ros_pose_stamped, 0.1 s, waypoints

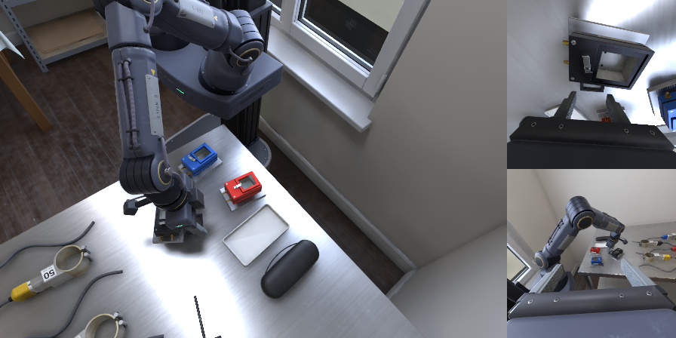R 393 -45 372, -17 93 -32, 98 14 -13, 110. L 429 451 33, -27 21 -94, -61 -79 0, 56. Camera 586 715 712, -43 -34 -84, -69 72 6
right_pose: {position: {x: 0.3935, y: -0.0449, z: 0.3715}, orientation: {x: -0.559, y: -0.589, z: -0.342, w: 0.473}}
right_gripper: {position: 0.1100}
left_pose: {position: {x: 0.4294, y: 0.4509, z: 0.0332}, orientation: {x: -0.932, y: 0.317, z: 0.165, w: 0.056}}
left_gripper: {position: 0.0559}

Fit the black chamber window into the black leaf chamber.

right_pose: {position: {x: 0.3937, y: -0.0448, z: 0.3715}, orientation: {x: -0.559, y: -0.589, z: -0.342, w: 0.472}}
left_pose: {position: {x: 0.4295, y: 0.4504, z: 0.0184}, orientation: {x: -0.934, y: 0.313, z: 0.165, w: 0.055}}
